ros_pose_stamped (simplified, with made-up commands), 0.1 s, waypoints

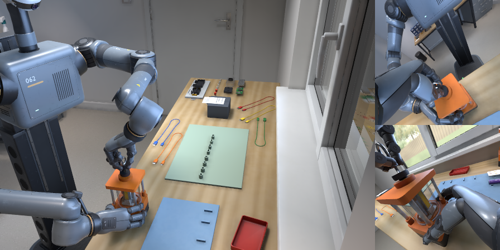R 528 -87 61, -39 77 -50, 89 45 0, 89, tips 17 -10 123, 28 92 124, 6 99 125, -17 99 122. L 515 -60 214, 1 1 -100, 94 35 1, 5, tips 17 -34 124, 25 -58 124, 6 -55 124, -14 -43 56. Base. Camera 1133 -595 797, -50 71 -49, 83 56 -3
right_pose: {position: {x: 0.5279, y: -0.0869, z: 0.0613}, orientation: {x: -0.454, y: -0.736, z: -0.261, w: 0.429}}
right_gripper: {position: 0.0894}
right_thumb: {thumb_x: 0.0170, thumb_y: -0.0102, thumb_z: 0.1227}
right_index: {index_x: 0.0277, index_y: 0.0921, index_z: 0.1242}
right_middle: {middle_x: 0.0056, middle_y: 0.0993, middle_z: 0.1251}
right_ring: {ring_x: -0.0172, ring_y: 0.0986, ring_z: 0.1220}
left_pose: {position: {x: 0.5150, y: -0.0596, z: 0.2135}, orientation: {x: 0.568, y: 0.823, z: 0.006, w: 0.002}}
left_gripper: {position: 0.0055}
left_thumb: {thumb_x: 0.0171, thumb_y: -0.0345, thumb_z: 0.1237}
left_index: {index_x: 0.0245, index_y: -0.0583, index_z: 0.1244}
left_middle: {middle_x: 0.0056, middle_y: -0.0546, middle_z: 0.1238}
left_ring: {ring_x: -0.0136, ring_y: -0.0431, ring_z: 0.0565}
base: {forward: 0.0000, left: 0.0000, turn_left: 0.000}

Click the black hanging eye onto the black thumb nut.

right_pose: {position: {x: 0.5278, y: -0.0866, z: 0.0584}, orientation: {x: -0.457, y: -0.736, z: -0.260, w: 0.426}}
right_gripper: {position: 0.0743}
right_thumb: {thumb_x: 0.0153, thumb_y: 0.0190, thumb_z: 0.1268}
right_index: {index_x: 0.0320, index_y: 0.0796, index_z: 0.1247}
right_middle: {middle_x: 0.0026, middle_y: 0.0844, middle_z: 0.1241}
right_ring: {ring_x: -0.0237, ring_y: 0.0932, ring_z: 0.1229}
left_pose: {position: {x: 0.5155, y: -0.0595, z: 0.2128}, orientation: {x: 0.565, y: 0.825, z: 0.006, w: -0.005}}
left_gripper: {position: 0.0000}
left_thumb: {thumb_x: 0.0190, thumb_y: -0.0480, thumb_z: 0.1195}
left_index: {index_x: 0.0236, index_y: -0.0490, index_z: 0.1211}
left_middle: {middle_x: 0.0056, middle_y: -0.0497, middle_z: 0.1217}
left_ring: {ring_x: -0.0134, ring_y: -0.0422, ring_z: 0.0564}
base: {forward: 0.0001, left: 0.0000, turn_left: 0.000}
